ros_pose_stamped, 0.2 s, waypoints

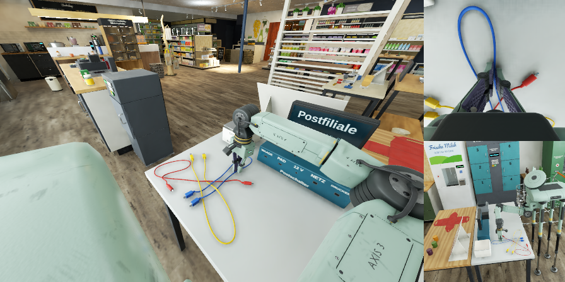R 607 303 17, 0 0 -100, -20 -98 0, 3. Base. Camera 217 63 475, 57 59 -58, 72 -69 0
pose: {position: {x: 0.6074, y: 0.3033, z: 0.0166}, orientation: {x: 0.995, y: -0.098, z: 0.001, w: 0.002}}
gripper: {position: 0.0034}
base: {forward: 0.0000, left: 0.0000, turn_left: 0.000}

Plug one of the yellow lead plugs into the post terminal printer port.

pose: {position: {x: 0.6075, y: 0.3031, z: 0.0158}, orientation: {x: 0.995, y: -0.099, z: 0.001, w: 0.003}}
gripper: {position: 0.0001}
base: {forward: 0.0001, left: 0.0000, turn_left: 0.000}
